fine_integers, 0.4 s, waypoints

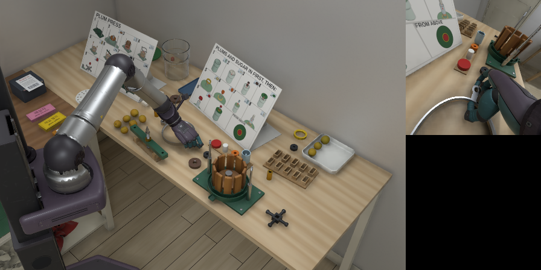R 593 253 2, 24 10 -96, 36 -93 0, 24, tips 16 20 108, 17 72 108, 6 44 64, -10 41 58, -21 40 52. Base. Camera 7 -1048 1391, 32 66 -68, 90 -43 1
59263,25339,245,-30125,-5542,-4022,2377,1626,1955,10755,1659,7244,10784,604,4422,6354,-957,4113,5759,-2134,4016,5226,0,0,0

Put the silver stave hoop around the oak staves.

59192,25285,5633,-30178,-5514,-3970,961,1824,3939,10066,2007,5308,9933,603,4504,6268,-1020,4370,5541,-2125,4090,5111,49,-10,1
